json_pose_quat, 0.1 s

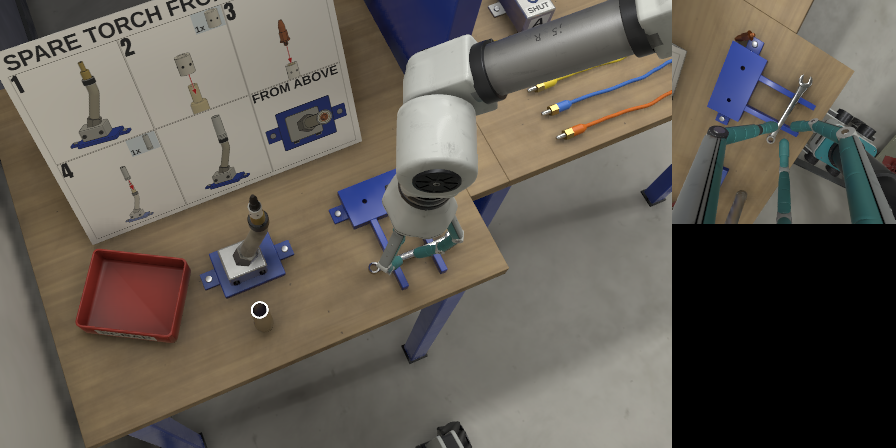R 450 -85 62, 0 0 -100, -100 -3 0, 21, tips 0 -17 200, 15 9 200, -15 9 200. Camera 183 125 980, 34 -14 -93, -35 -94 1
{"arm": {"position": [0.450, -0.085, 0.062], "rotation": [0.001, -0.718, 0.696, 0.003], "gripper": 0.021, "thumb": [0.000, -0.017, 0.200], "index": [0.015, 0.009, 0.200], "middle": [-0.015, 0.009, 0.200]}}

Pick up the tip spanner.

{"arm": {"position": [0.450, -0.086, 0.052]}}
